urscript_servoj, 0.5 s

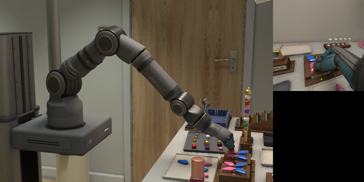R joints 16 46 14 92 14 -6 25, 660 -10 52, 36 47 -81, 78 -62 -1, 0, tips 13 34 105, 15 42 105, 5 37 55. Torso joints 539. Base. Camera 717 -1261 466, -28 94 -18, 96 29 0
servoj([0.2763, 0.8038, 0.2393, 1.6038, 0.2479, -0.1113, 0.4445])
rq_move(255)
set_thumb([0.013, 0.034, 0.105])
set_index([0.015, 0.042, 0.105])
set_middle([0.005, 0.037, 0.055])
set_torso([0.539])
set_base([0.000, 0.000, 0.0000])

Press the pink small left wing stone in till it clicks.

servoj([0.2629, 0.8154, 0.2276, 1.5878, 0.2545, -0.1016, 0.4442])
rq_move(254)
set_thumb([0.013, 0.042, 0.102])
set_index([0.015, 0.036, 0.103])
set_torso([0.538])
set_base([0.000, 0.000, -0.0001])
